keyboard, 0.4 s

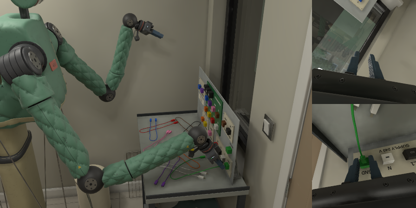R 292 898 1183, 58 81 6, -11 0 99, 23. L 19 442 1870, 87 48 11, -30 34 89, 24. Base. Camera 983, -1 44 90, 100 2 0

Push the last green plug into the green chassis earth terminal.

R> a13 r6 s1
